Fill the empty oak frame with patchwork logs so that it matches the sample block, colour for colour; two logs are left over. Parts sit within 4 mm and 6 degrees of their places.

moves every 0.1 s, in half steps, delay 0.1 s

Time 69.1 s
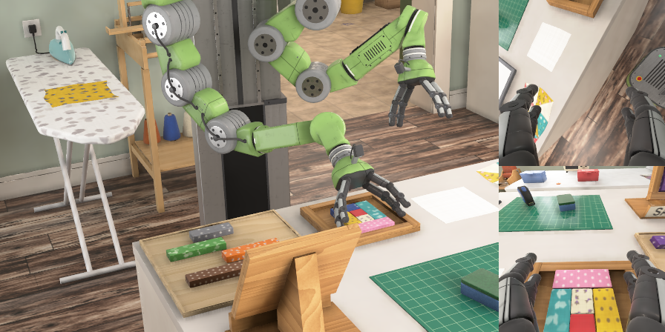C523 R556702652531553422407500463126t518424645i518576645m482576645r482424645e476684746 L600683749501588452427533559126t518574647i518426647m482426647r482574647e535669793

R448460486
R426464480504500503500
R411472476505500502500
R405480473e461514498 Le500498500
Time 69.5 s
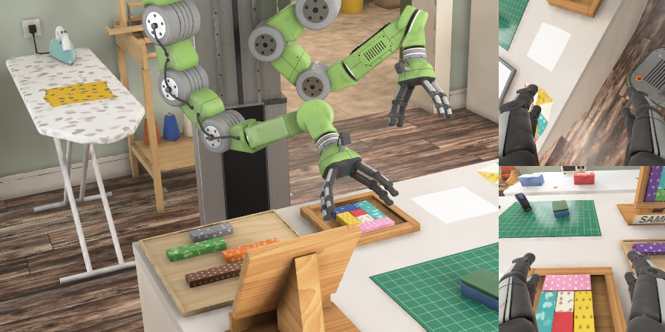C523 R547694649531555423407500463126t518423645i518576645m482577645r482423645e472684745 L600683749501588452427533559126t518574647i518426647m482426647r482574647e535669793

R402488472503500501500e459516499
R400494473504500503500e460510501
R402496472e460506501
R402502472503502501500e462506501
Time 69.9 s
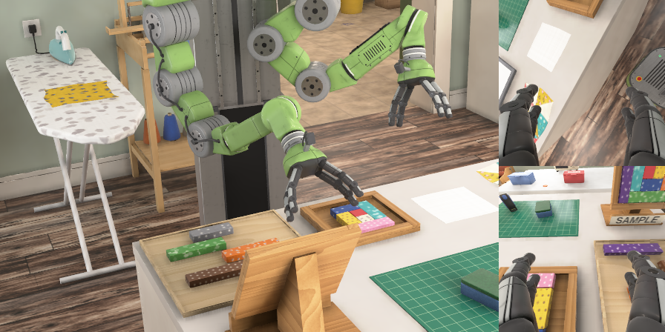C523 R526692643531558424408500462126t518423645i518576645m482577645r482423645e463687745 L600683749501588452427533559126t518574647i518426647m482426647r482574647e535668793

R400506473504502503500e466506500
R402508472504502503500e468504499
R408514473504500503500e470504498
R415518474505500502500e473504496
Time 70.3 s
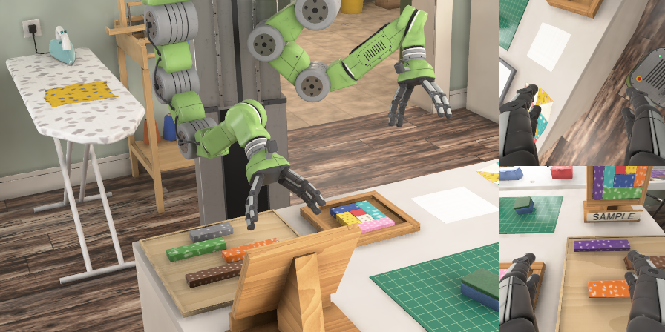C523 R506693637530560426407500462126t518423645i518576645m482577645r482423645e455688745 L600683749501588452427533559126t518574647i518426647m482426647r482574647e535668793

R433522483e479504498
R453524488503502501500e487504500
R475516495e496502500
R490504498e500500500
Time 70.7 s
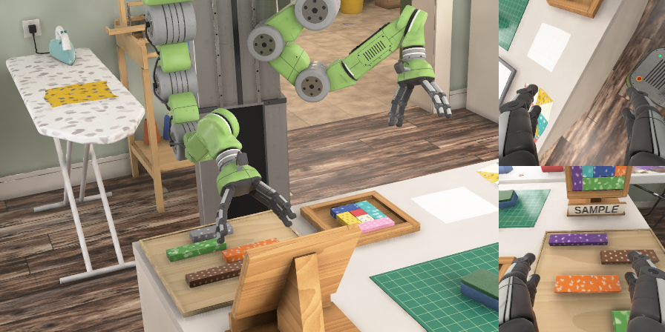C523 R491698632530562428407500462126t518423645i518576645m482577645r482423645e451689745 L600683749501588452427533559126t518574647i518426647m482426647r482574647e535668793

Re502500499
R501500502
hold
hold
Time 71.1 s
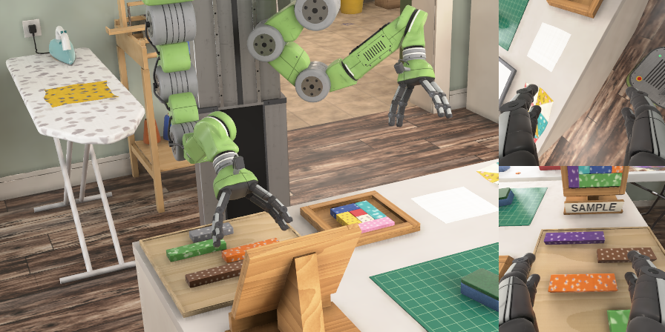C523 R490699632529562428407500463126t518423645i518576645m482577645r482423645e450689745 L600683749501588452427533559126t518574647i518426647m482426647r482574647e535668793

hold
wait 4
R499514503
R497530504501500502500
R497534504
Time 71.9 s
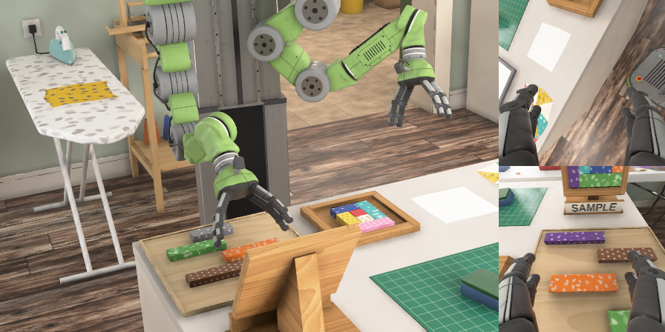C523 R490700632529562427407500463126t518423645i518576645m482577645r482423645e450689746 L600683749501588452427533559126t518574647i518426647m482426647r482574647e535668793

R498528501
R498518501
R498506501
hold
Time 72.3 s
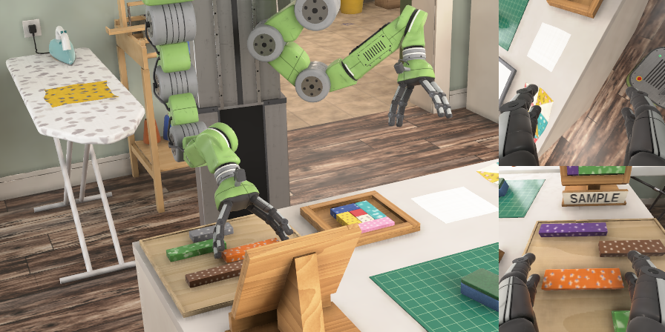C523 R490706632529563428407500463126t518423645i518576645m482577645r482423645e450691747 L600683749501588452427533559126t518574647i518426647m482426647r482574647e535668793

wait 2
Rt500507502i500496502m500496502r500504502
hold
Ri500496501m500496501
Ri500496500m500496500r500504500
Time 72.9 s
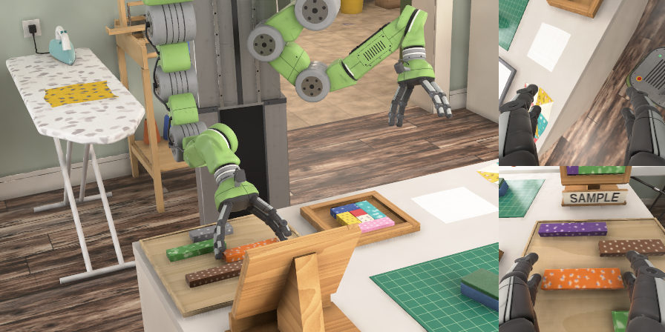C523 R490706632529563428407500463126t518428647i518574647m482574646r482426646e450691747 L600683749501588452427533559126t518574647i518426647m482426647r482574647e535668793

Rt500506502i500489503m500488503r500512503
Rt500500499i500499500m500498500r500501500
R499492503t500505501i500491502m500489503r500510503
R499480503t500497499i500504498m500499500r500501500
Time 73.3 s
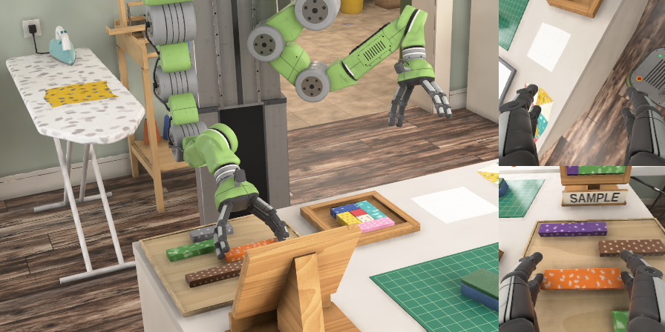C523 R490706632529563428407500463119t518432647i518567648m482570647r482429647e450691747 L600683749501588452427533559126t518574647i518426647m482426647r482574647e535668793

R504470503499494498500m500501500
R507464505500486500500m500501500
R512468510500478500500m500499500
R520472512500470500500i500501500
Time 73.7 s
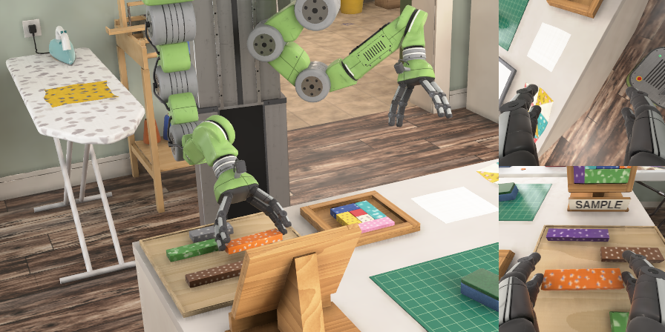C523 R491700633534563430410500457124t518430647i518569647m482572646r482429646e450689746 L600683749501588452427533559126t518574647i518426647m482426647r482574647e535668793

R526478516500466500500
R530480518500464500500m500498501
R535484520502462499500r500502500
R541486522502462499500m500497501
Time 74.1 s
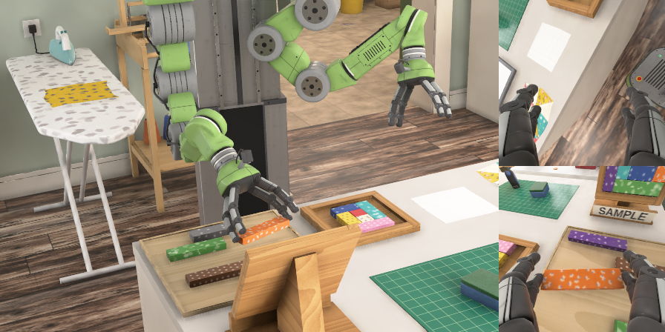C523 R498696636550563440423499436125t518430647i518570647m482571646r482429646e450688743 L600683749501588452427533559126t518574647i518426647m482426647r482574647e535668793

R544488524500462500500
R545492526500462500500r500502501
R548492527502462499500
R550496528502462499500r500503501
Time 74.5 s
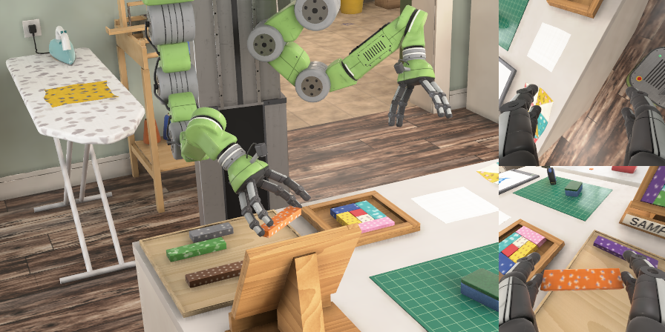C523 R508694642564563456444500417125t518430647i518570647m482570646r482429646e450685738 L600683749501588452427533559126t518574647i518426647m482426647r482574647e535668793

R550498528499462498500r500503501
R551500530500462500500
R549500529500462500500m500497501r500503501
R548502527502462499500
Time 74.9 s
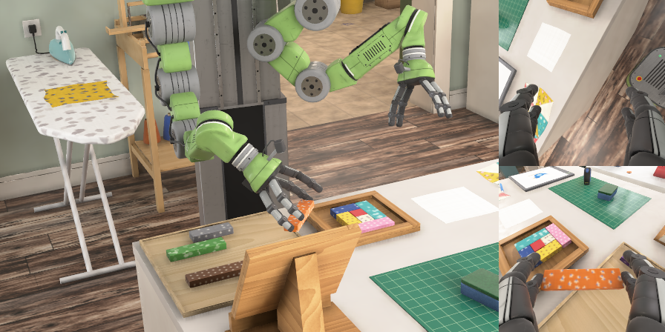C523 R519694648574563476469499405125t518430647i518570647m482571646r482429646e453683733 L600683749501588452427533559126t518574647i518426647m482426647r482574647e535668793

R548504527502464499500
R545504526500464500500r500504501
R540508525500462500500r500504502
R536510522500462500500
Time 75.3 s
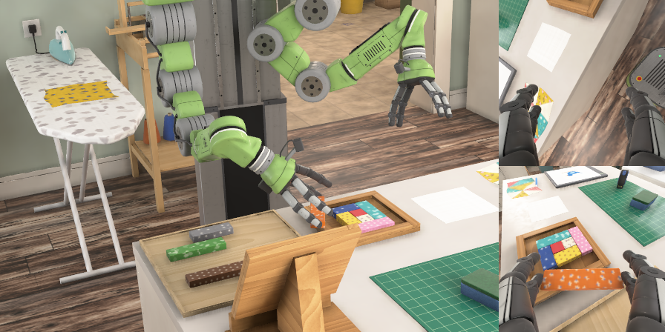C523 R530695654578563497496500400125t518430647i518570647m482571646r482429646e457679727 L600683749501588452427533559126t518574647i518426647m482426647r482574647e535668793

R532510517500464500500
R528510515500464500500
R520512512500464500500m500496501
R514514509500466500500r500504501
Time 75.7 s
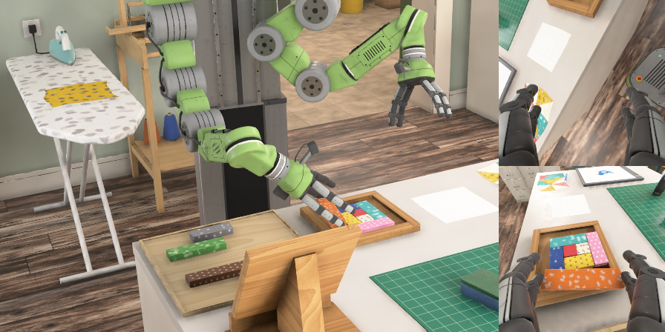C523 R537698658576563518523500403125t518430647i518570647m482571646r482430647e462673719 L600683749501588452427533559126t518574647i518426647m482426647r482574647e535668793

R508510507500476500500
R503504505500488500500
Rm500496502
hold
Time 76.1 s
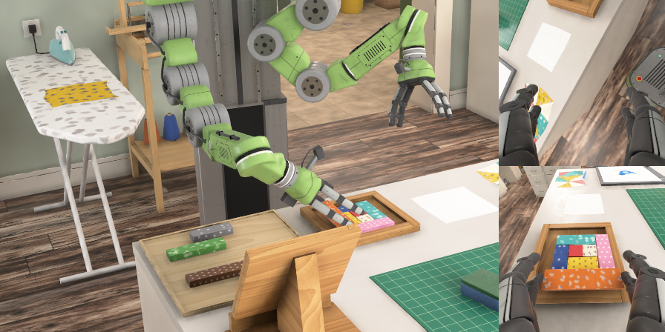C523 R538700659572563530538500407125t518430647i518570647m482571646r482430647e465667713 L600683749501588452427533559126t518574647i518426647m482426647r482574647e535668793

hold
hold
hold
R498510501m500495501
R497518504500502500500
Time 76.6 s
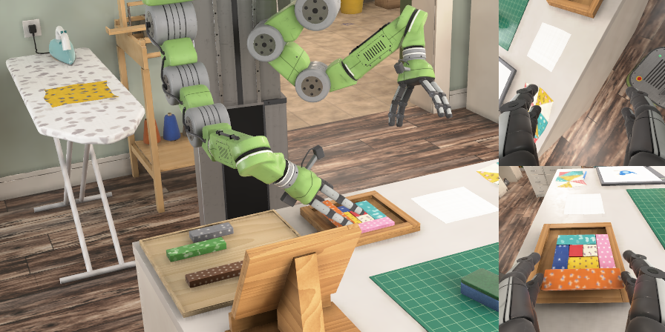C523 R538700659572563529537500407125t518430647i518570647m482571647r482430647e465667713 L600683749501588452427533559126t518574647i518426647m482426647r482574647e535668793

R501514506
R505506504r500504501
R502506504
R499508503r500505501
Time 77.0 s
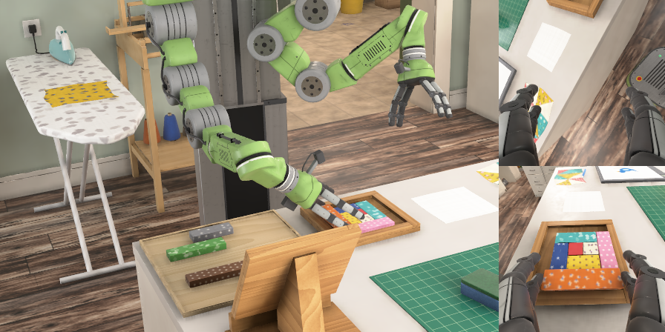C523 R539703660572563529537500407125t518430647i518570647m482570647r482429647e465668713 L600683749501588452427533559126t518574647i518426647m482426647r482574647e535668793

R499506498
R499502498497500499500r500505501
hold
R499502503497500499500
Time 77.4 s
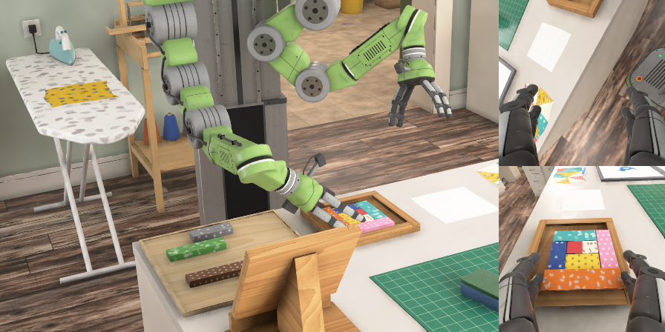C523 R539704659572563528537500407125t518430647i518570647m482570647r482430646e465669713 L600683749501588452427533559126t518574647i518426647m482426647r482574647e535668793

hold
hold
hold
hold
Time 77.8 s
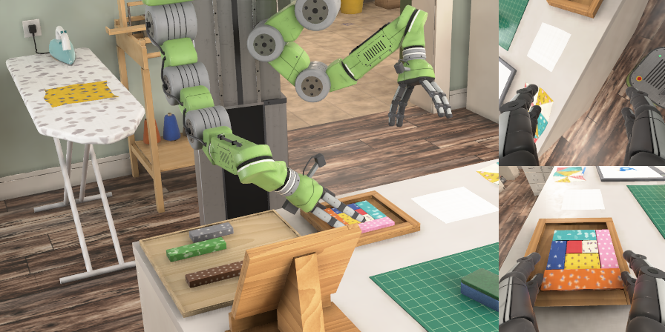C523 R539705659573563528537499407125t518430647i518570647m482570647r482430646e465669714 L600683749501588452427533559126t518574647i518426647m482426647r482574647e535668793

R496500502t500495499i500506499m500501501r500499501
Rt500493498i500507498m500504500r500496500
Rm500505500r500495500
R499498503m500504499r500496499
